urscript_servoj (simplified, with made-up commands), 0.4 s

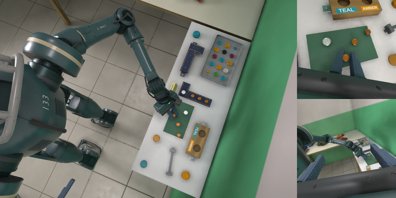R joints 21 24 14 133 -72 85 -22, 337 -130 1173, 13 99 -8, 99 -13 -3, 110. L joints 35 60 -59 107 -137 42 27, 504 247 824, 58 -27 -77, -42 -91 1, 16. Torso joints 407. Base. Camera 448 52 1847, -8 21 -97, 92 38 0
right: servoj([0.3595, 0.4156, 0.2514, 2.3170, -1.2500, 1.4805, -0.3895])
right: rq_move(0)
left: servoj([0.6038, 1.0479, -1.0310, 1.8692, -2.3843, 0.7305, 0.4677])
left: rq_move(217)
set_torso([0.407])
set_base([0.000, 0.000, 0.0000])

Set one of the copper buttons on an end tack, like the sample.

left: servoj([0.6160, 1.0612, -1.0230, 1.8911, -2.3663, 0.7499, 0.4666])
left: rq_move(254)
set_base([0.000, 0.000, 0.0002])
